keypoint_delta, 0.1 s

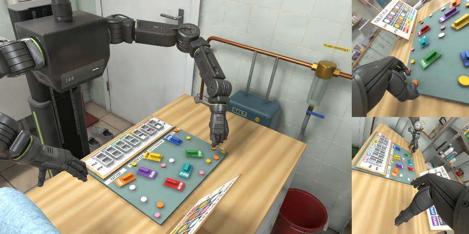R -254 539 496, 0 100 0, 92 0 39, 81, tips 13 -10 103, 18 89 104, 3 90 105, -11 90 102, -24 88 86. L 168 662 805, -1 100 0, -1 0 100, 12, tips 14 -22 91, 14 -57 91, 6 -36 63, -8 -34 55, -18 -33 50. Base. Camera 699, 3 57 82, 100 -5 0

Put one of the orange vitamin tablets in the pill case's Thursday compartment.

R500500500t500500500r500500500 L506518499501500504501499495t500500500m500500500r500500500l500500500 B500500500
